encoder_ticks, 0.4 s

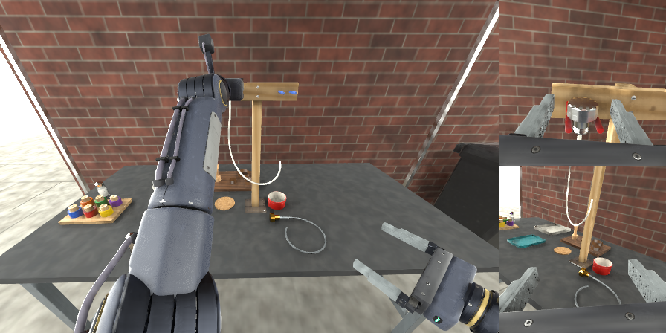R joints 27 -44 -29 128 57 74 62, 255 -313 238, 89 44 -7, 44 -86 25, 110. L joints -73 47 -89 45 45 30 171, 613 -30 537, 97 -23 5, -23 -97 0, 69. Torso joints 271. Camera 61 -14 553, 88 -13 -46, -15 -99 0
2359,1551,1718,3508,2696,2890,2755,110,1223,2586,1039,2564,2557,2386,3990,69,271

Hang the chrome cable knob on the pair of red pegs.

2359,1551,1717,3509,2696,2890,2754,110,1036,2556,920,2720,2567,2380,3935,72,271
